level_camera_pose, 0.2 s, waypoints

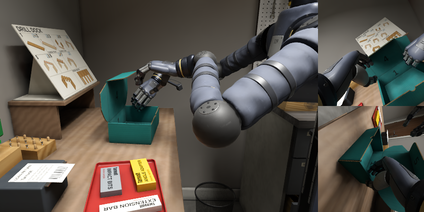R -87 286 1002, -61 79 9, -15 0 -99, 23, tips 14 27 125, 21 65 125, 3 66 125, -13 66 121, -28 68 109. L -44 153 809, -58 79 22, 75 62 -22, 37, tips 15 -21 124, 21 -72 125, 4 -73 126, -13 -73 122, -27 -75 109. Base. Camera 339, 0 27 96, 100 0 0
R478571501439579509485500401023t500500500i500500500m500500500r500500500l500500500 L489538452442579522575562478037t500500500i500500500m500500500r500500500l500500500 B500500500

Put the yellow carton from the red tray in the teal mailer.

R480565501452587507484499401023t501500500m500501500 L489541447454587517582549470039t500501500i500498500m500499500r500498500l500498500
